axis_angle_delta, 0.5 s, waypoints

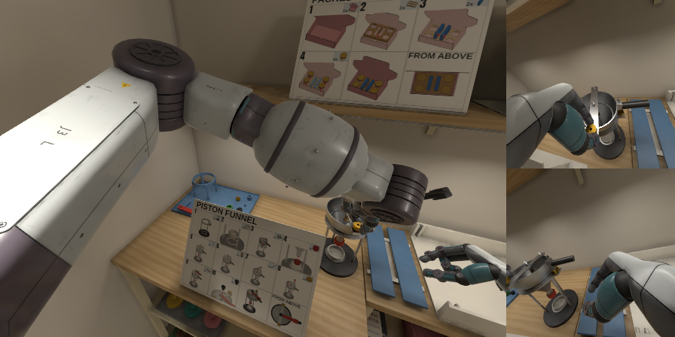R 517 -446 175, 27 71 -65, 93 -36 0, 10, tips 21 37 153, 23 80 154, 8 54 93. L 566 -246 270, 8 -23 -97, -97 -26 -2, 9, tips 22 -36 153, 24 -77 155, 8 -54 89. Base. Camera 137 9 696, 85 9 -52, 10 -99 0

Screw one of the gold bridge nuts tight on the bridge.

right position: 0.0 0.0 0.0; gripper: 1.0; thumb: 0.0 0.0 0.0; index: 0.0 0.0 0.0; middle: 0.0 0.0 0.0
left position: 0.1 0.0 0.0; rotation: -0.02 0.02 -1.00 31.9; gripper: 0.0; thumb: 0.0 -0.5 -0.1; index: 0.0 0.4 -0.1; middle: 0.0 0.0 -0.7
base: 0.0 0.0 0.0
